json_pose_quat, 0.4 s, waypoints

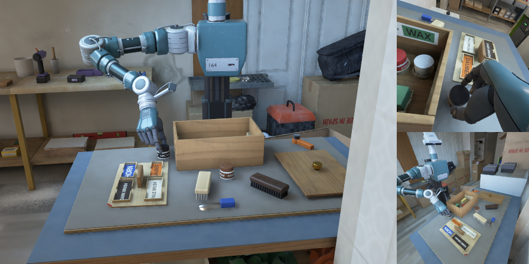R 480 -196 52, 9 33 -94, 99 -12 5, 28, tips 15 17 124, 15 76 126, 6 43 74, -10 41 66, -21 39 59. Base. Camera 1640 -23 557, -93 -4 -36, -3 100 -2
{"arm": {"position": [0.480, -0.196, 0.052], "rotation": [0.096, -0.732, -0.658, -0.146], "gripper": 0.028, "thumb": [0.015, 0.017, 0.124], "index": [0.015, 0.076, 0.126], "middle": [0.006, 0.043, 0.074], "ring": [-0.010, 0.041, 0.066], "little": [-0.021, 0.039, 0.059]}, "base": [0.000, 0.000, 0.000]}

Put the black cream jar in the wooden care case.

{"arm": {"position": [0.480, -0.196, 0.048], "rotation": [0.094, -0.731, -0.659, -0.149], "gripper": 0.008, "thumb": [0.016, 0.028, 0.123], "index": [0.016, 0.062, 0.124], "middle": [0.007, 0.043, 0.072], "ring": [-0.010, 0.041, 0.064], "little": [-0.021, 0.039, 0.058]}}
